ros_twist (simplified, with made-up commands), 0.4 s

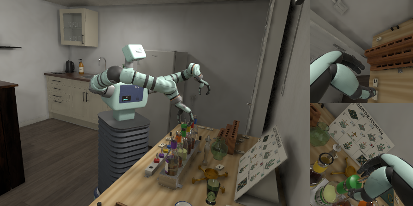R 587 55 1084, 0 1 -100, 86 50 0, 36, tips 13 15 104, 18 63 105, 3 63 106. L 328 479 1161, 0 0 -100, -37 -93 0, 44, tips 13 -11 105, 18 -68 105, 3 -68 106. Base. Camera 1314 -672 1448, -78 57 -25, 57 82 6

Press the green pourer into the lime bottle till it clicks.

right_twist: {linear: {x: -0.002, y: 0.001, z: 0.010}, angular: {x: 0.00, y: 0.00, z: 0.00}}
right_gripper: {position: 0.035}
right_thumb: {thumb_x: 0.000, thumb_y: 0.000, thumb_z: 0.000}
right_index: {index_x: 0.000, index_y: 0.000, index_z: 0.000}
right_middle: {middle_x: 0.000, middle_y: 0.000, middle_z: 0.000}
left_twist: {linear: {x: 0.000, y: 0.000, z: 0.000}, angular: {x: 0.00, y: 0.00, z: 0.00}}
left_gripper: {position: 0.045}
left_thumb: {thumb_x: 0.000, thumb_y: 0.000, thumb_z: 0.000}
left_index: {index_x: 0.000, index_y: 0.000, index_z: 0.000}
left_middle: {middle_x: 0.000, middle_y: 0.000, middle_z: 0.000}
cmd_vel: {linear: {x: 0.000, y: 0.000}, angular: {z: 0.000}}
